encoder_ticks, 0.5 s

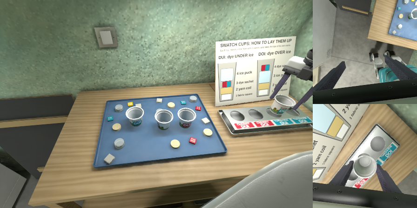R joints 84 98 -81 71 90 -93 53, 279 -708 105, -1 0 -100, -99 -16 1, 72. L joints -9 140 43 92 -37 107 -145, 342 279 426, 0 0 -100, 0 -100 0, 128. Torso joints 378. Base. Head -28 43. Camera 143 -39 492, 65 -34 -68, -47 -88 0
3003,3168,1124,2852,3068,986,2653,72,1948,3640,2535,3100,1632,3261,397,128,378,0,0,2048,1729,2538

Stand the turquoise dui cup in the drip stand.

2966,3166,1068,2852,3104,1073,2654,72,1948,3640,2535,3100,1632,3261,397,128,378,0,0,2048,1730,2537
